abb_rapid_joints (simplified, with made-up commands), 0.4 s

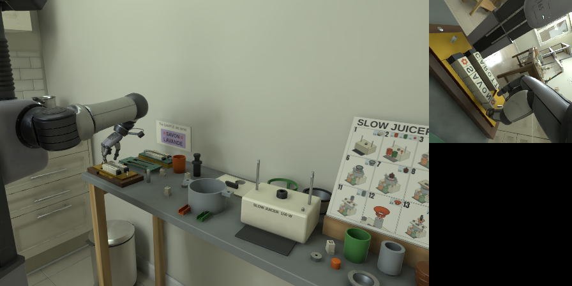R joints 97 16 63 64 -34 -83 -130, 484 11 898, 6 18 -98, -94 34 1, 20, tips 13 17 104, 13 62 105, 5 38 59, -8 33 54. Torso joints 766. Base. Camera -530 -792 1331, 91 30 -28, 32 -95 2
MoveAbsJ [97.4,16.1,62.6,64.0,-33.8,-83.1,-129.8], v10, fine, tool0;
g_MoveTo 20.0;
Set_thumb [12.6,17.2,104.2];
Set_index [12.6,62.0,105.3];
Set_middle [5.2,37.6,58.7];
Set_ring [-8.2,33.5,53.6];
Set_torso [765.6];
Set_base [0.0,0.0,0.0];

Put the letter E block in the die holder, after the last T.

MoveAbsJ [103.6,30.3,58.1,70.9,-31.4,-78.6,-117.3], v200, fine, tool0;
g_MoveTo 22.2;
Set_thumb [12.4,15.6,104.1];
Set_index [12.3,63.0,105.2];
Set_middle [5.2,37.2,61.4];
Set_ring [-8.2,33.6,54.7];
Set_base [0.0,-0.1,0.0];
